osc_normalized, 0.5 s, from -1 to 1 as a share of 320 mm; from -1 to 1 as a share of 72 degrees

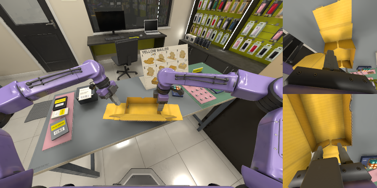R 477 -110 76, 0 1 -100, 100 -4 0, 50. L 463 136 115, -17 -37 -91, 90 -44 2, 0. Base. Head 0 46. Camera 127 1 534, 70 0 -72, 0 -100 0

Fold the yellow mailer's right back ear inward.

[0.000, 0.000, 0.000, 0.000, 0.000, 0.000, -0.08, 0.058, 0.270, -0.036, 0.119, -0.202, -0.529, 1.00, 0.000, 0.000, 0.000, 0.000, 0.000]
